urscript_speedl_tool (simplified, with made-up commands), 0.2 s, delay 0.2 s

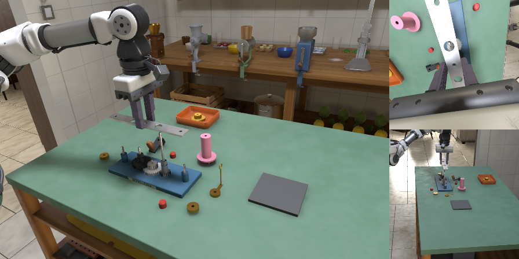R -136 296 609, 0 100 1, -51 1 -86, 30. Base. Camera 458, -3 47 88, 100 6 0

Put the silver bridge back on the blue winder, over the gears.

speedl(in_tool([0.001, 0.001, 0.009, 0.00, 0.00, 0.00]), a=5)
rq_move(255)
set_base([0.000, 0.000, 0.00])
